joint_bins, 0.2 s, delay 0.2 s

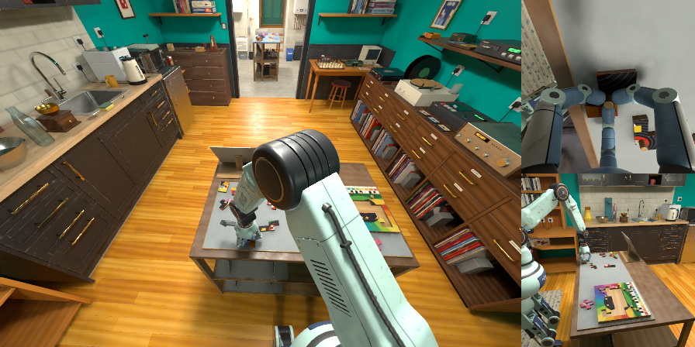R joints -36 44 109 -7 23 78, 372 279 822, 0 0 -100, 82 -58 0, 11, tips 0 -13 132, 12 7 132, -11 7 132. Torso joints 309. Base. Camera 50 212 1563, 70 2 -72, 3 -100 0

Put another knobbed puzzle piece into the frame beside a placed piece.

129 117 132 130 135 125 0 128 132 125 123 125 123 136 124 122 128 128 128 128
